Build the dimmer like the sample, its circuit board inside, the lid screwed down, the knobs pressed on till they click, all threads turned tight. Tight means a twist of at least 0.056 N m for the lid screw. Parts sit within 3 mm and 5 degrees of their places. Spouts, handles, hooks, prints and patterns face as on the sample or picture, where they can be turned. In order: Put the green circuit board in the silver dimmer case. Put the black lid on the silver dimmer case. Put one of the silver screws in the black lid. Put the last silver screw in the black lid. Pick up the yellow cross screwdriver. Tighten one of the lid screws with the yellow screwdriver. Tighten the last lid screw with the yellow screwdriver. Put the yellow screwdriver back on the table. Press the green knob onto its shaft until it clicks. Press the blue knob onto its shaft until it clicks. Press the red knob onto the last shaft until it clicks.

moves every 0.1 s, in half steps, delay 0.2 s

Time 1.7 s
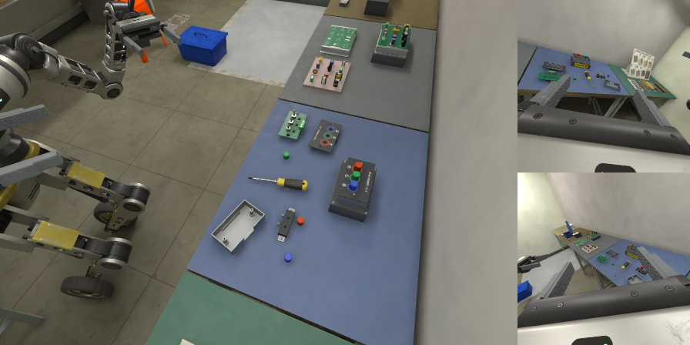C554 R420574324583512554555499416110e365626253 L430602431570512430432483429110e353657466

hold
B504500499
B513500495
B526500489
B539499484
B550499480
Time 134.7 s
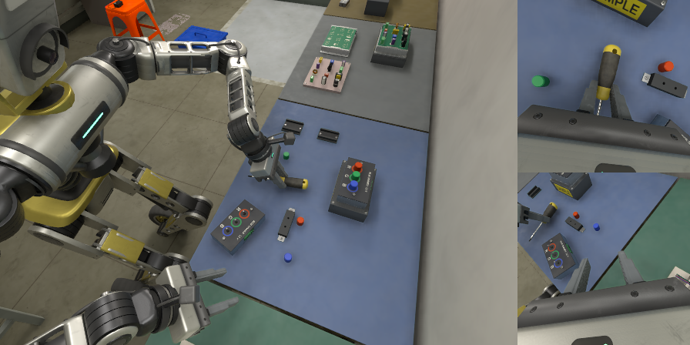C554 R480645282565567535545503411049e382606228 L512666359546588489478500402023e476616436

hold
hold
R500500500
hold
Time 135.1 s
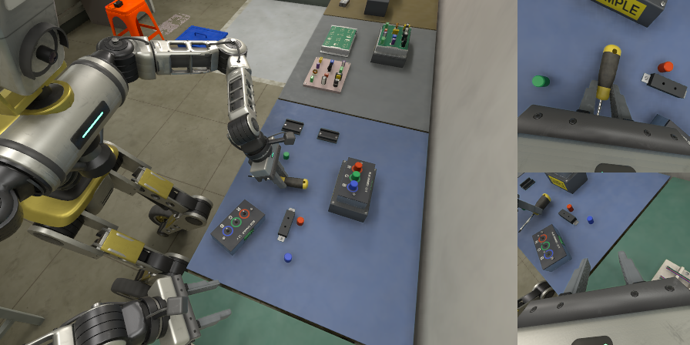C554 R477648279566567534545500411049e376603229 L512666359546588490478500402023e476615436

L500502500
L500508500501500502500
L500512500
L498512501501500502500
L498510501501500502514
hold
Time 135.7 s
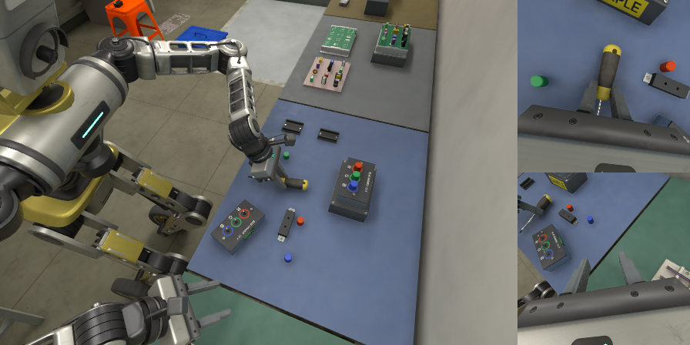C554 R477648279566567534545500411049e376603229 L512668359545589490478500402023e476615436

hold
hold
hold
hold
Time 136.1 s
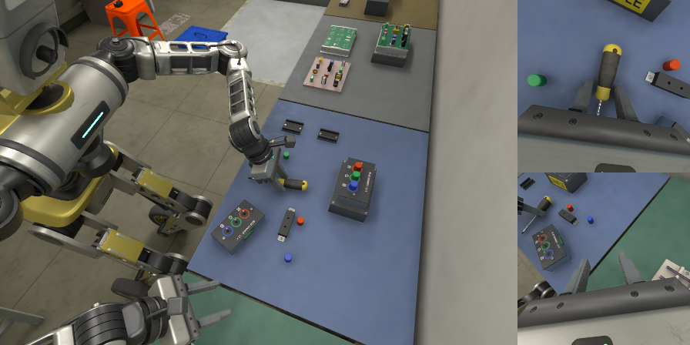C554 R477648279566567534545500411049e376603229 L512669359544589490478500402037e476616436

L502486499
L502472499
L500462500499502498500
L500458504499504498500
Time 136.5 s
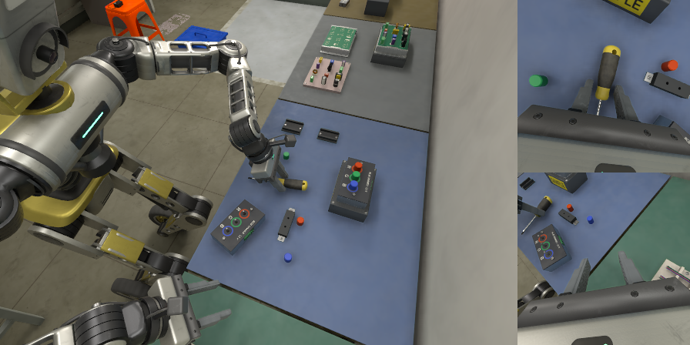C554 R477648279566567534545500411049e376603229 L512667359544589490478500402037e476616436

L500454520499512492500
L500458539496522486496
R500500500 L499470555494532481500
L500480562489540476496
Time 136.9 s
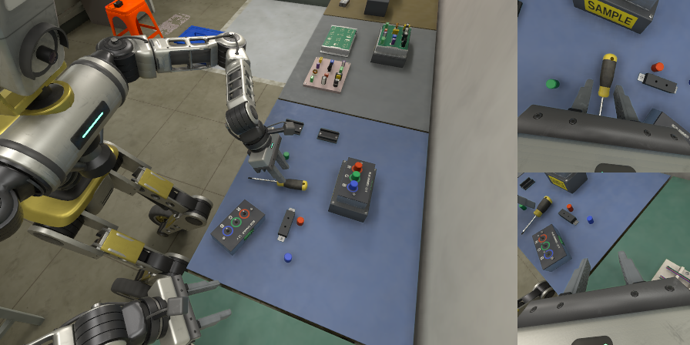C554 R477648279566567534545500411049e376603229 L512658362547587486472500404037e476612439

L499486564487544475500
L497490565486542478500
L498498567487538482500
L502508567488532483500
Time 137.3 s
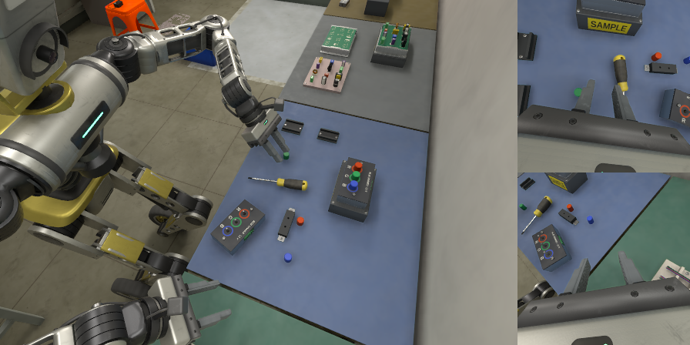C554 R477648279566567534545500411049e376603229 L512654375554577465445500416031e463609460

L508518547491518491500
L512524521
L508518503
L503508501
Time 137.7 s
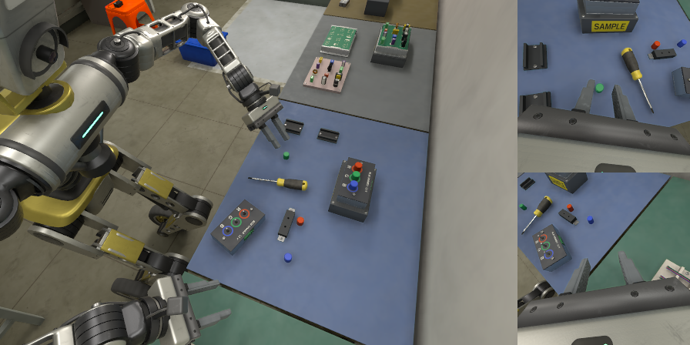C554 R477648279566567534545500411049e376603229 L513656386553568450431500427031e446606475

hold
hold
L510508489
L518520481
L516534482e525510482
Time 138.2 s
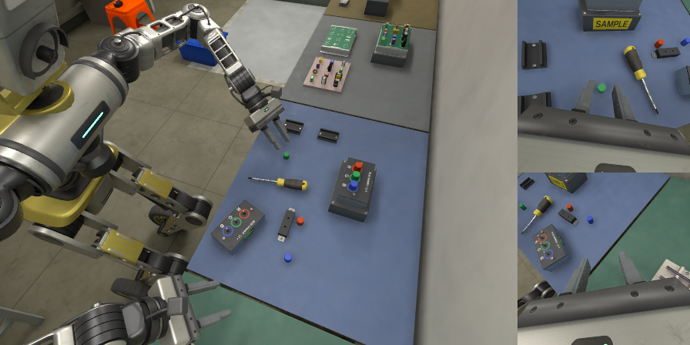C554 R477648279566567534545500411049e376603229 L513658387553569450431500427031e446607474

L507542492
L504536498
L500528500
L500514500
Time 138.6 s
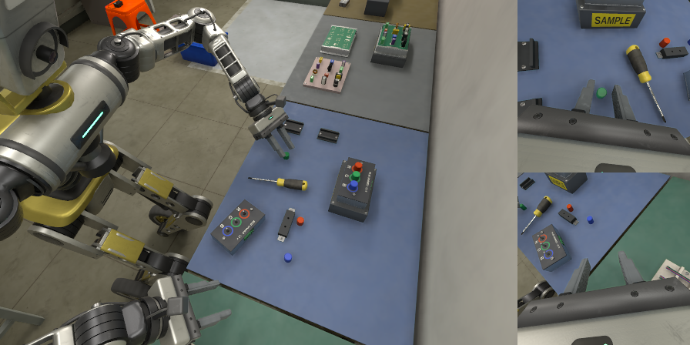C554 R477648279566567534545500411049e376603229 L516664384553569450431500427031e451609471

hold
hold
L500498500500500500477
hold
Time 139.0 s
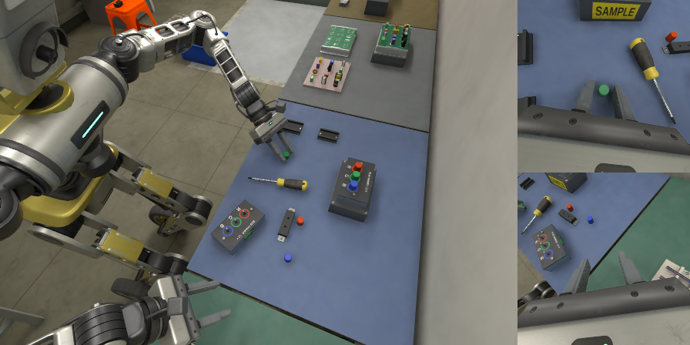C554 R477648279566567534545500411049e376603229 L516668384553569450431500427031e451611471

hold
L500500500
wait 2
L500484500
L498466496500502500500
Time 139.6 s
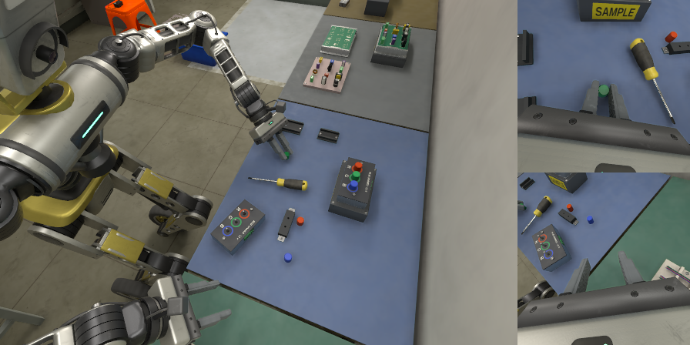C554 R477648279566567534545500411049e376603229 L516668384553569450431500427018e451611471

L487446477500508500500
L472438453500514500500
L457448429500522500500
L447468412500530500500
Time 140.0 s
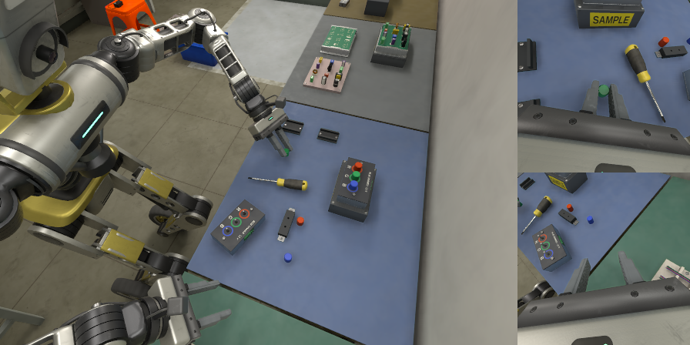C554 R477648279566567534545500411049e376603229 L515661382551569449430500429018e451609471

L443480403500534500500e544502462
L441484404500536500500e546502457
L442488406500536500500e547500454
L440490406500536500500
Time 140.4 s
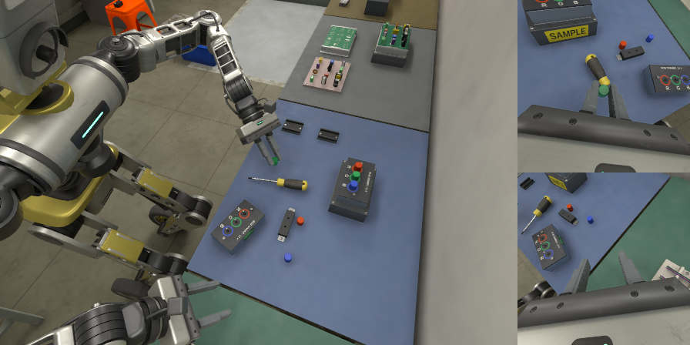C554 R477648279566567534545500411049e376603229 L505653365540569440417500444018e458608466

L439490405500534500500
L441492404500532500500
L442498406498526501500
L444504411498520501500e538512424
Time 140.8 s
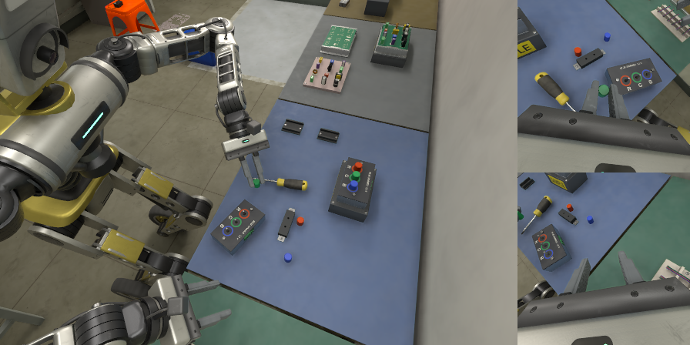C554 R477648279566567534545500411049e376603229 L492651345524569431405500468018e468609454

L459514435500510500500e525514440
L478518462e514512463
L491514484
hold
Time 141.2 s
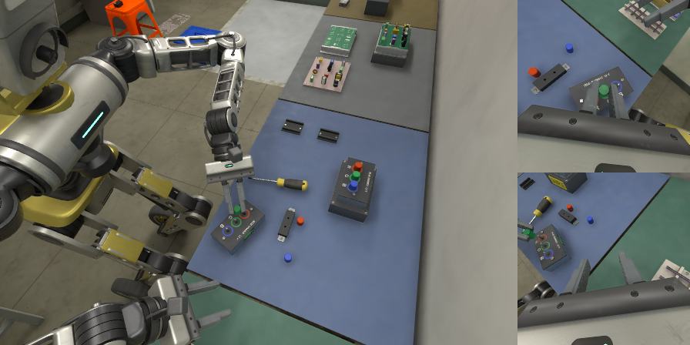C554 R477648279566567534545500411049e376603229 L481651327513569429402500482018e476612438

hold
hold
L501508502
L501514502
L501516502
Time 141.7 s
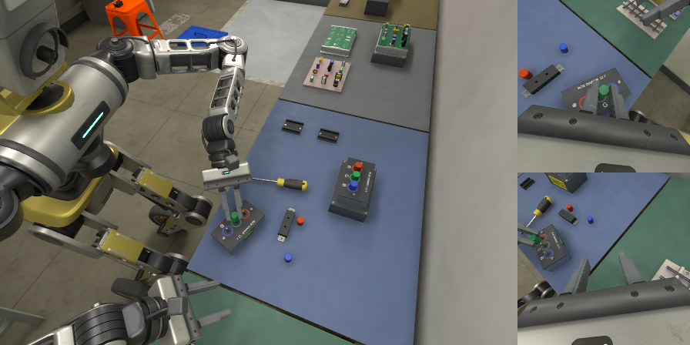C554 R477648279566567534545500411049e376603229 L480653325513569429402500482018e477613436

L501516502
L501518502
L500520500
L500524500
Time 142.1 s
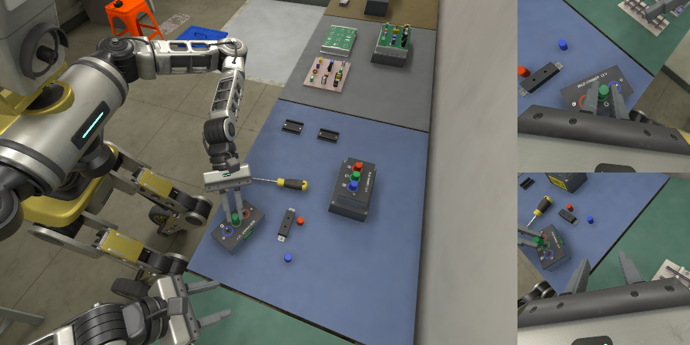C554 R477648279566567534545500411049e376603229 L480656325513569428402500482018e476615437

L498526501
L498528501
L498534501
L499536503
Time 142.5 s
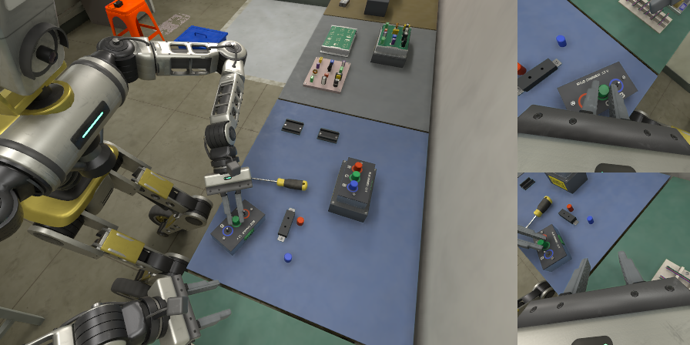C554 R477648279566567534545500411049e376603229 L480659325513568428402500482018e475617437

hold
hold
L499546503
L499554503
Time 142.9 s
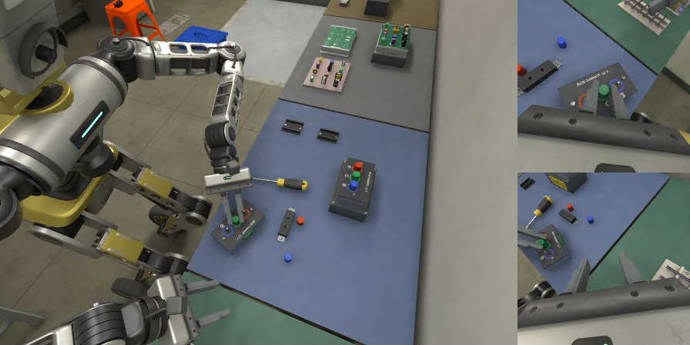C554 R477648279566567534545500411049e376603229 L480659325514566426402501482018e475618438

L499556503
hold
L499554503
hold
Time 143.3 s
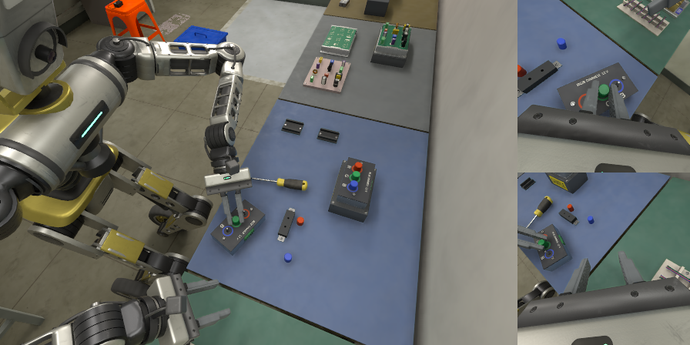C554 R477648279566567534545500411049e376603229 L480660325514564425402501482018e474619438

L499552503
L499546503
L499536503
L499524503
L500512500
L500502500508500503500
L500496500e506484495
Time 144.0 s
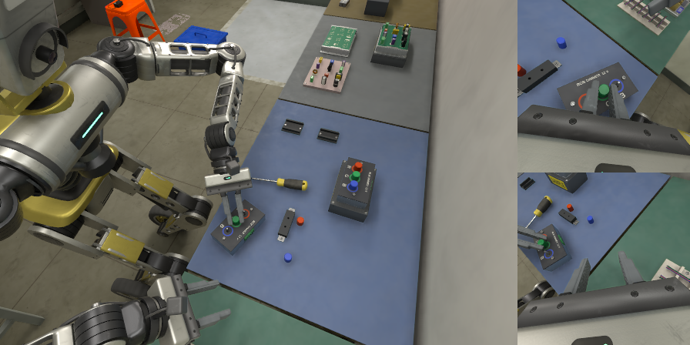C554 R477648279566567534545500411049e376603229 L480660325514566426402501482018e475619438

L500494500
hold
hold
hold
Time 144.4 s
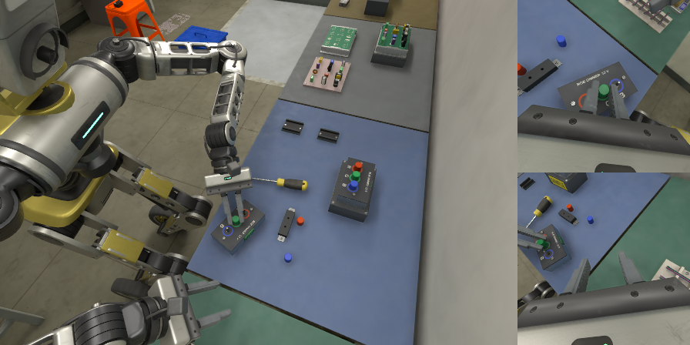C554 R477648279566567534545500411049e376603229 L480659325513568428402500482018e476617437

L500502500
L500506500
hold
L500502500500500500510
L500502500500500500507
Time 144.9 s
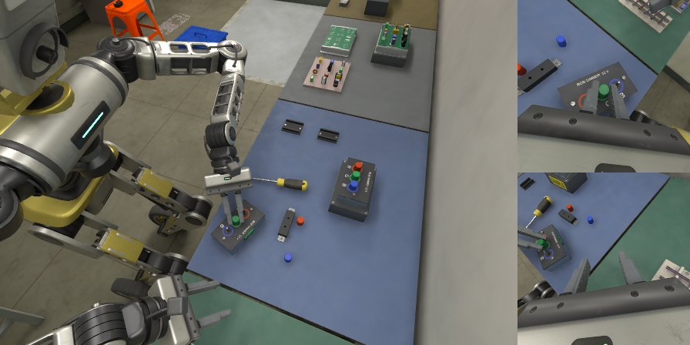C554 R477648279566567534545500411049e376603229 L480659325513568428402500482018e476617436

hold
hold
hold
hold
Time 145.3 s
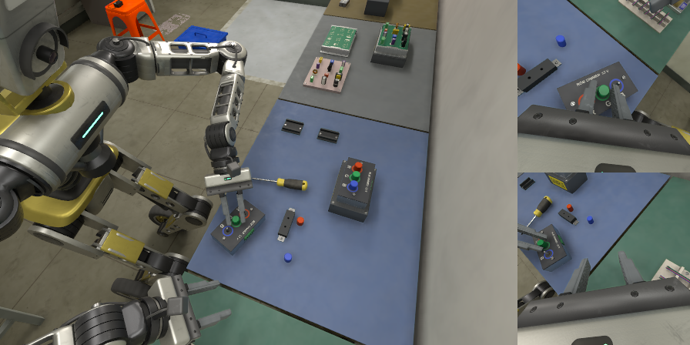C554 R477648279566567534545500411049e376603229 L480660325513568428402500482025e476617437

R514498511 L500486500
R529496524500502500491 L500470504
R554494546500504500500 L506450519500494500500
R577494564498508501483e611550513 L515442537500488500500
R592496577499510503500 L526456563500478500500
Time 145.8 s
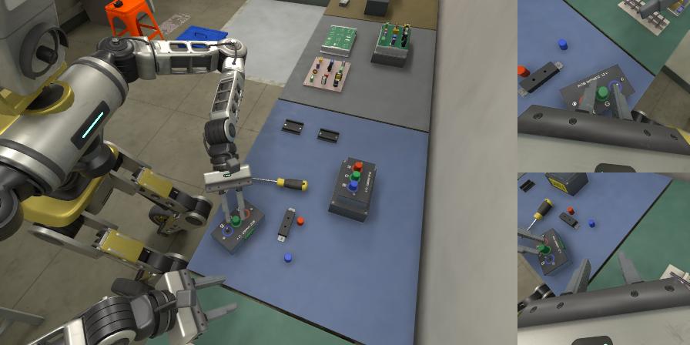C554 R481647282566567533545500410040e380605228 L480655326513568428402500482025e476616437

R595504578499510503500 L534480585498472501500
R587528570500510500500 L539494595498468501500e454490578
R574550556500508500500 L541500595500466500500e451488575
R549554535 L546504591499466498500e449490567
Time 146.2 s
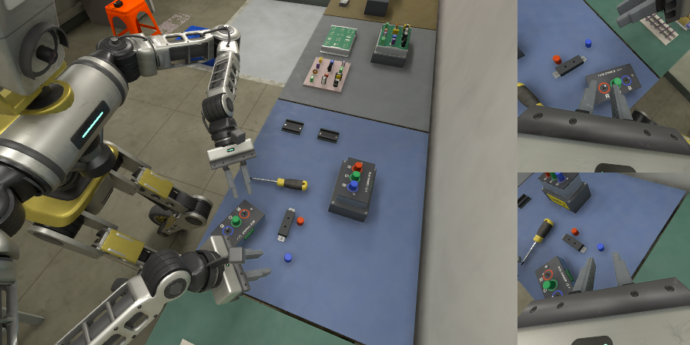C554 R500648298567568528539500408031e406616234 L486648340525568431406500465025e471611448

R526544514 L549504592499470498500
R510526502 L541502591500476500500
L527500589500482500500
L514502569
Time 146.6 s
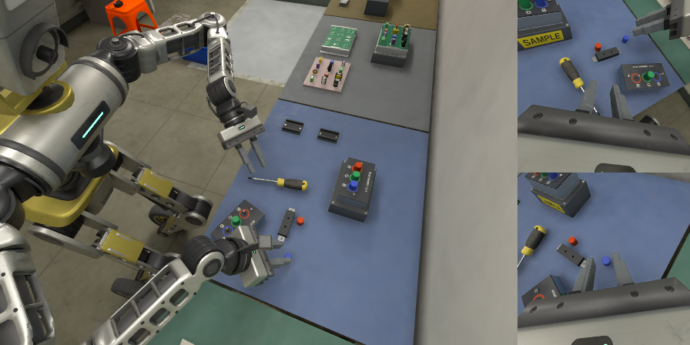C554 R510657304568568526536500407031e418624242 L496648360541567438417500445025e460609463

L505500544
L503500521500500500500
hold
hold
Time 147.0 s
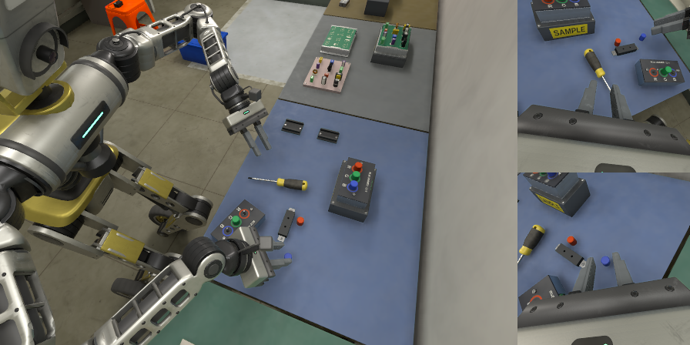C554 R510658304568568527536500407031e418624242 L499648373545567441420500440025e450606473

hold
R511508506
R523520512
R520534511 L500500500
R511542504
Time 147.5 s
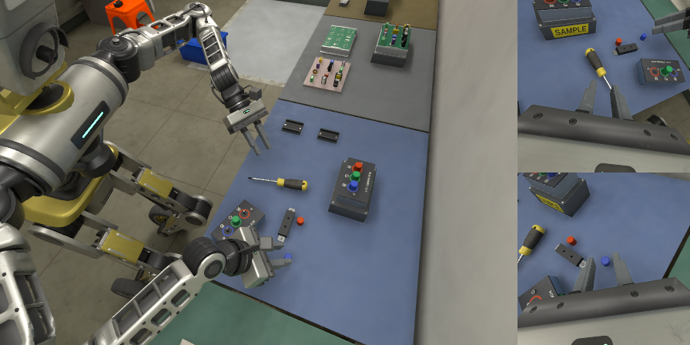C554 R511658304568568527536500407031e419625243 L499648373545567441420500440025e449606473

R504538500
R503528501
R500514500
hold
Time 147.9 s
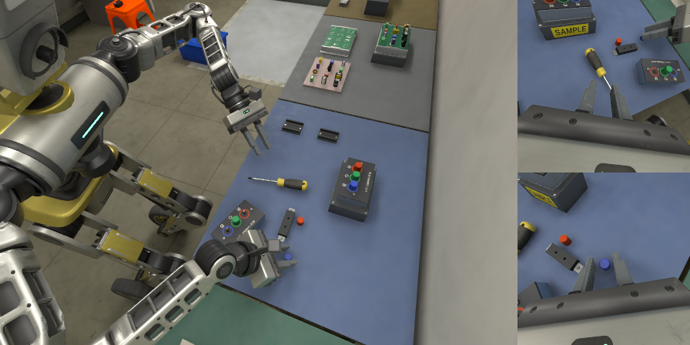C554 R513666306568568527536500407031e420628245 L499648373545567441420500440025e449606473

hold
hold
R500498500500500500478
hold
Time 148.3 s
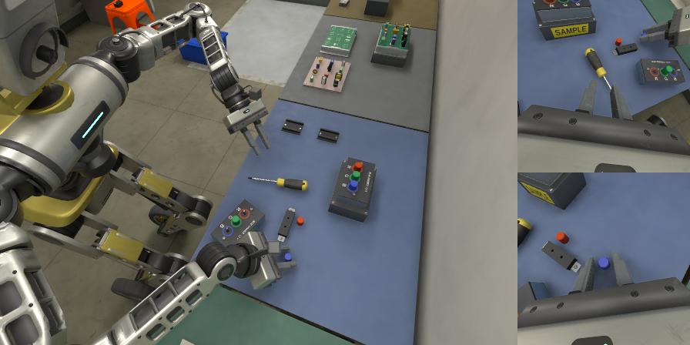C554 R513668306568568527536500407031e420629246 L499648373545567441420500440025e449606473

R500500500
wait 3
R500486500
R498470501
R484454507500490500500
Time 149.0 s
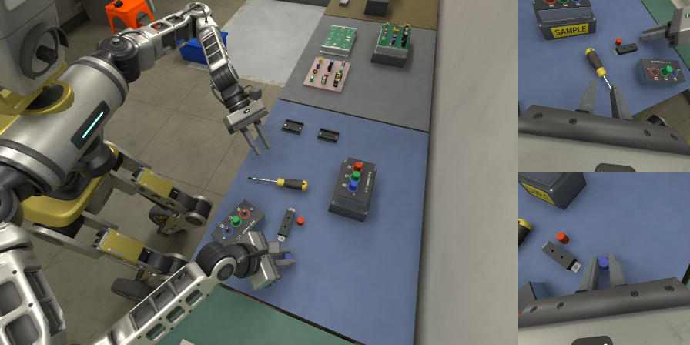C554 R513668306568568527536500407017e420629246 L499648373545567441420500440025e449606473

R465448516500478500500
R447454524500468500500e480462472
R434466530500460500500
R431476531500454500500
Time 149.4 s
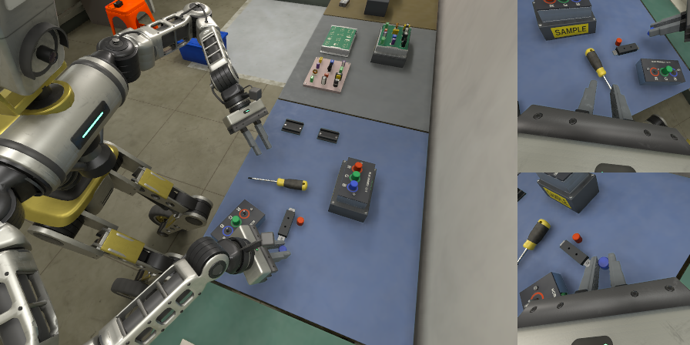C554 R509658308565568533546500411017e419625243 L499648373545567441420500440025e449606473

R429482532500452500500
R429482532500452500500
R425484532500454500500
R422490531500462500500
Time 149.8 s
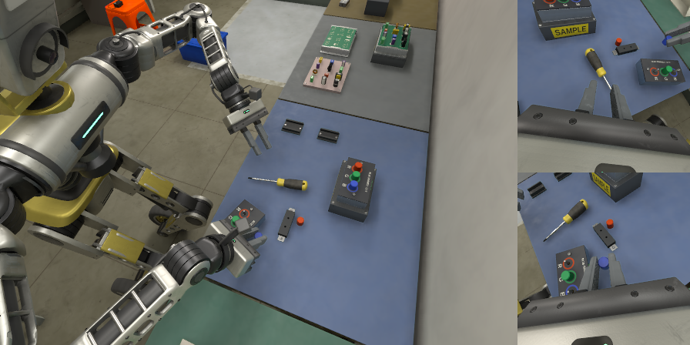C554 R494653315551568553572500431017e413619238 L499648373545567441420500440025e449606473

R424498530501470502500
R445510523
R471516513500494500500
R489514505
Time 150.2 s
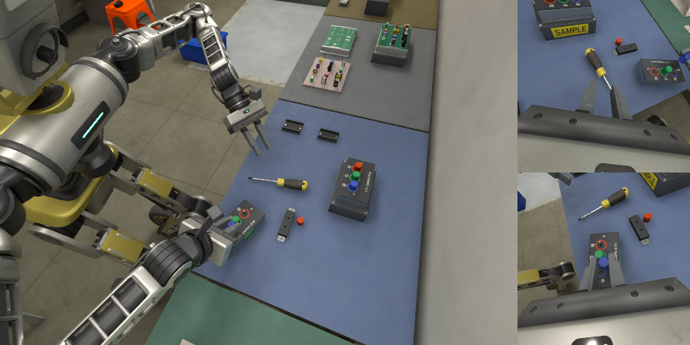C554 R478651321536568564587500451017e408617235 L499648373545567441420500440025e449606473

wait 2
R500500500
hold
R500506500
R502512499
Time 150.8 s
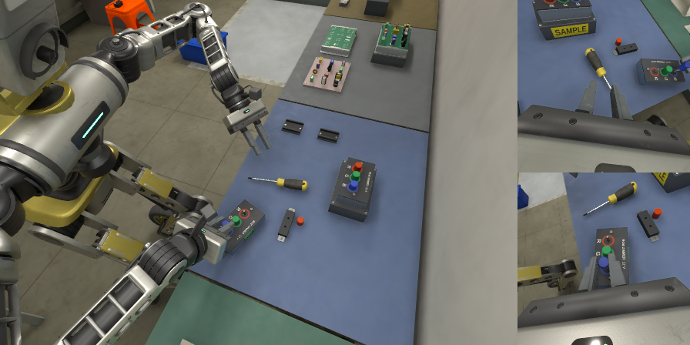C554 R475654322535568564588500452017e407618235 L499648373545567441420500440025e449606473

R502516499
R502516499
R500518500
R500520500
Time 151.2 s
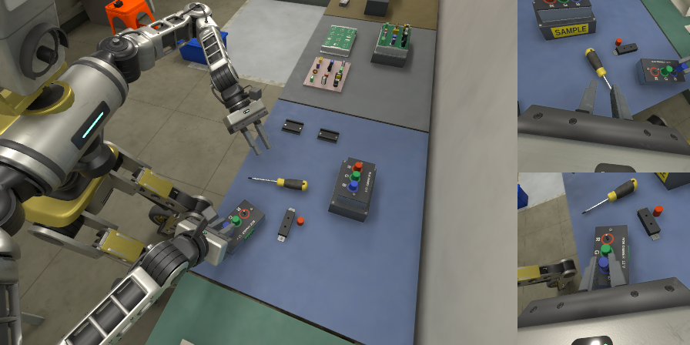C554 R476656322535568564588500452017e406619235 L499648373545567441420500440025e449606473

R500524500
R500526500
R499528498
R499536498497500503500
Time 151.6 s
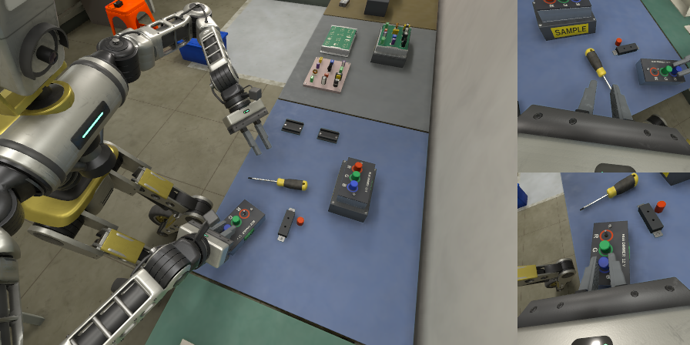C554 R476659322536568565588499452017e406620235 L499648373545567441420500440025e449606473

hold
hold
R499544498
R499550498
R499556498
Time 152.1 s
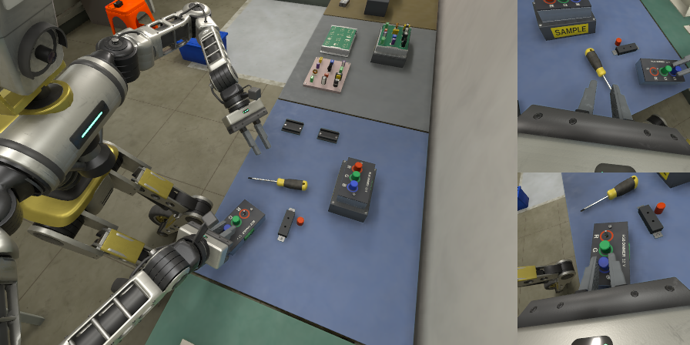C554 R476659322537566566588499452017e405621235 L498648373545567441420500440025e449606473

R499560498
R499556498
hold
R502502499501500502500 L504504498
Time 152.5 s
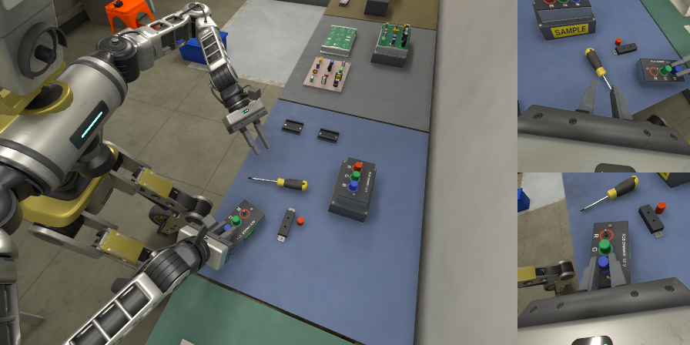C554 R476660323537565567588499452018e405622235 L498648373545567441420500440025e449606473

hold
hold
hold
hold
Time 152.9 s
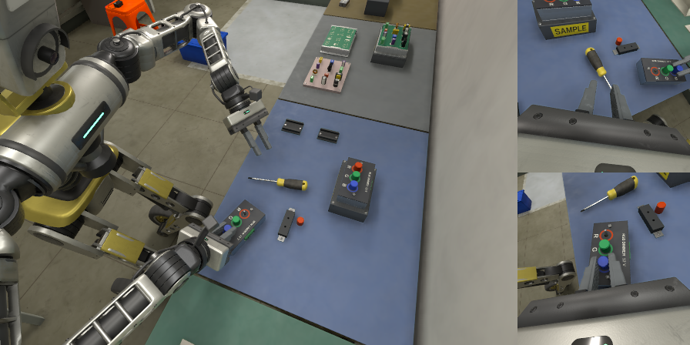C554 R476660322537564567588500452018e404622235 L499649373545567441420500440025e449606473

R501500502495500502500
R500498500490500507500
R500498500
hold
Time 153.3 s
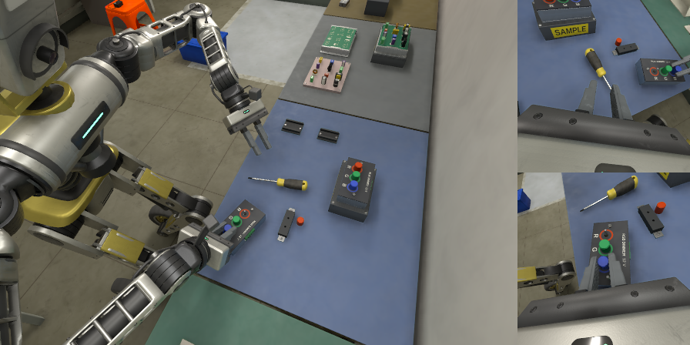C554 R476660322537565567588499452018e405622235 L499648373545567441420500440025e449606473

hold
R499504498
R499508498
hold
